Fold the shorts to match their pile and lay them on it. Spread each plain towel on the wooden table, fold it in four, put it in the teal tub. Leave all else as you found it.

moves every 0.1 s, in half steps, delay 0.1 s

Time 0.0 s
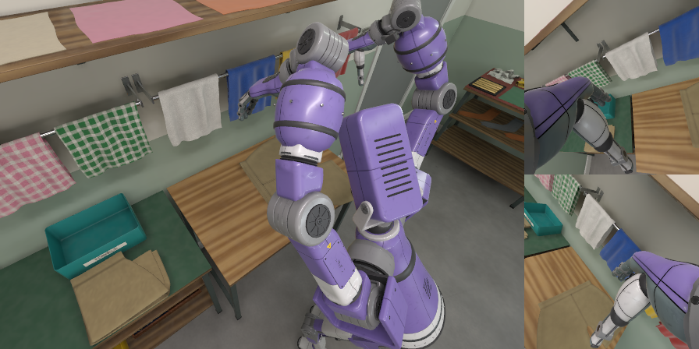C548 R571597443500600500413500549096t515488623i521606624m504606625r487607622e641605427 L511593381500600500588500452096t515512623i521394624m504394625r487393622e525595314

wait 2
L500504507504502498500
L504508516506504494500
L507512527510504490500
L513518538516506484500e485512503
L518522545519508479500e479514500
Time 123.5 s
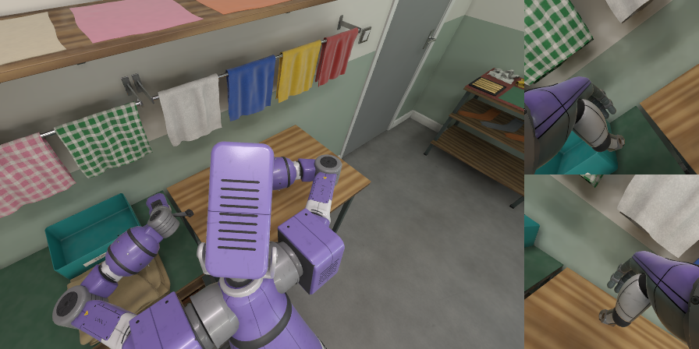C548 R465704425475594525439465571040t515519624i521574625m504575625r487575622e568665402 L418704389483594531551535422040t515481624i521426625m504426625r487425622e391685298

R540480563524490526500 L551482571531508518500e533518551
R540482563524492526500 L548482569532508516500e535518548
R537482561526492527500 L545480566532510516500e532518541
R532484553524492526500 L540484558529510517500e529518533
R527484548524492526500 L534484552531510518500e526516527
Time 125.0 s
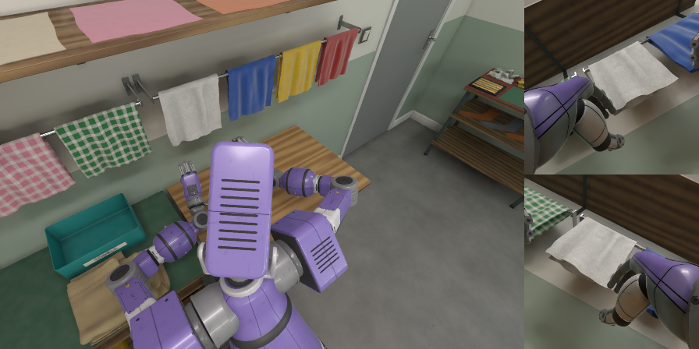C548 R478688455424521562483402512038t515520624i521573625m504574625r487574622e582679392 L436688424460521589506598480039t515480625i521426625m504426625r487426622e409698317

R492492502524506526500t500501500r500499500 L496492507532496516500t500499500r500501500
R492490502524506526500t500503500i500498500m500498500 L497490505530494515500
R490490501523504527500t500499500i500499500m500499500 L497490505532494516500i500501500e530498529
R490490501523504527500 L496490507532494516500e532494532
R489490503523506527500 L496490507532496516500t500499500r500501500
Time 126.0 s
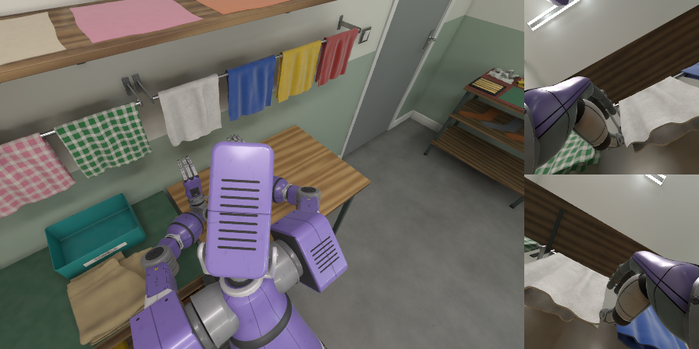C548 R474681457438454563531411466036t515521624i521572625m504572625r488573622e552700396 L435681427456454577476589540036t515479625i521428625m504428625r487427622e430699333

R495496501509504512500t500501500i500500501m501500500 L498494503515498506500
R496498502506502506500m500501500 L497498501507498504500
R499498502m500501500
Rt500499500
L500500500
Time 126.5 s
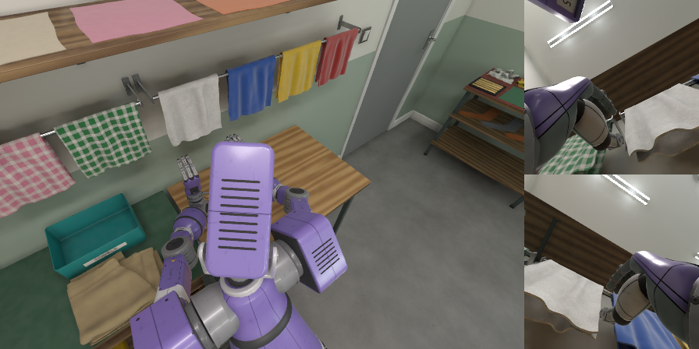C548 R473679457444442560539418458035t515522624i521572626m504572625r488572622e542702396 L434679427459442570470582549036t515478625i521428625m504428625r487427622e443697339

hold
hold
hold
R498500499 L498500499
R497500498 L497500498 B500499500
R495500497 L497500498 B500498500
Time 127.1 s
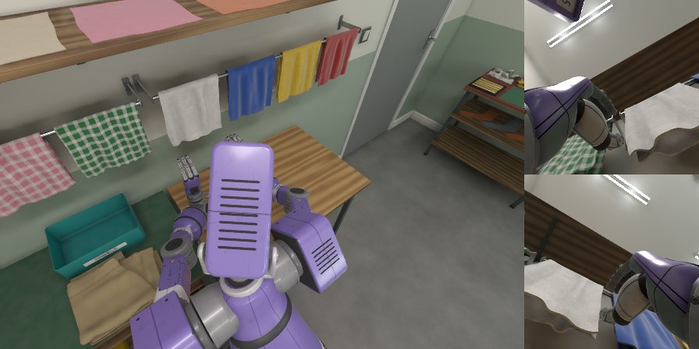C548 R473679457444443560539418458035t515522624i521572626m504572625r488572622e543702396 L434679427458443570470582549036t515478625i521428625m504428625r487427622e442697338

R496500495 L495500497 B500496500
R496500495 L493500496 B500495500
R494502494 L494500494 B500495500
R491502492 L492500493 B500495500
R487500490 L487500490 B500493500
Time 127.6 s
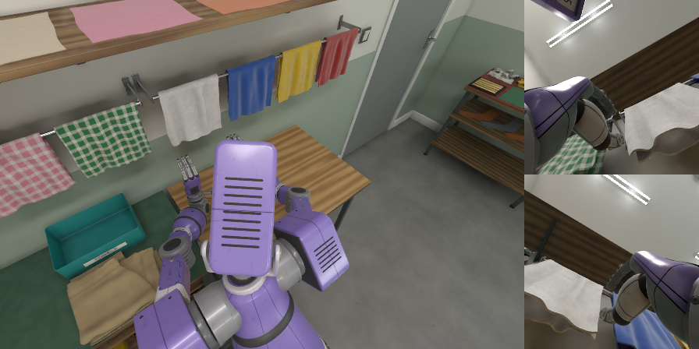C548 R473679457444443560539418458035t515522624i521572626m504572625r488572622e544702397 L434679427458443570470582549036t515478625i521428625m504428625r487427622e441697338

R487498490 L487500490 B500492500
R487500490 L489500491 B500491500
R485502489 L485500489 B500491500
R484500488 L484500488 B500490500
R482500487 L480500486 B500489500
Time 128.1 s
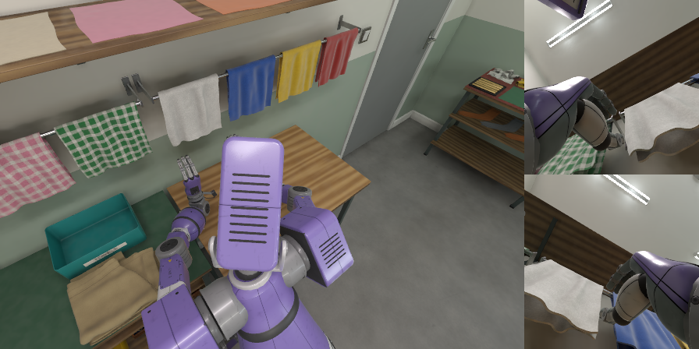C548 R473679457444443560539418458035t515522624i521572626m504572625r488572622e546703399 L434679427458443570470582549036t515478625i521428625m504428625r487427622e438698338

R482500487 L483500486 B500488500
R480500486 L481500485 B500488500
R480500484 L480500484 B500487500
R478500483 L478498483 B500486500
R480500484 L479500485 B500486500
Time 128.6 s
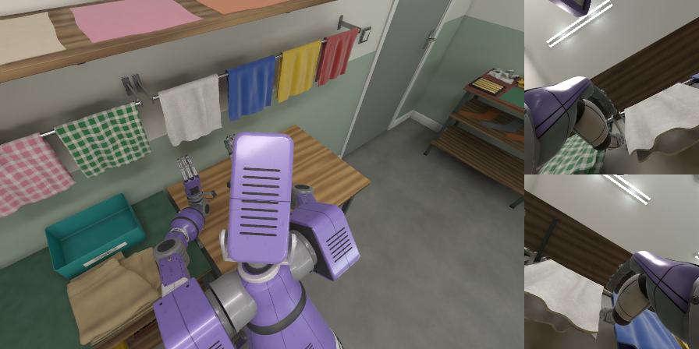C548 R473679457444443560539418458035t515522624i521572626m504572625r488572622e549704403 L434679427458443570470582549036t515478625i521428625m504428625r487427622e436699338

R480500484 L479500485 B500486500
R476500481 L476500481 B500485500
R474500480 L474500480 B500484500
R476500481 L474500480 B500484500
R476500481 L476500481 B500483500
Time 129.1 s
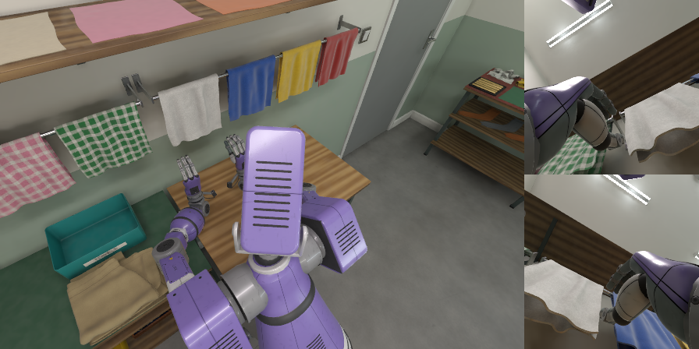C548 R473679456444443560539418458035t515522624i521572626m504572625r488572622e552705406 L434679427458443570470582549036t515478625i521428625m504428625r487427622e436699338

R473500479 L474500480 B501483500
R473500479 L473500479 B501483500
R473500479 L473500479 B500483500
R473500479 L473500479 B500483500
R475500479 L474500478 B500483500
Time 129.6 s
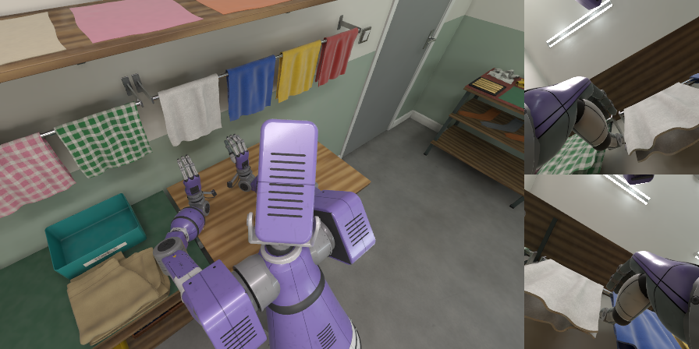C548 R473679457444443560539418458035t515522624i521572626m504572625r488572622e555706411 L434679428458443571470582549036t515478625i521428625m504428625r487427622e437698338

R473500479 L471500478e480492484 B500483500
R474500480 L474500480e481492485 B500483500
R473500479 L473500479e482494483 B500483500
R474500480 L474500480 B500483500
R473500479 L474498480 B500483501
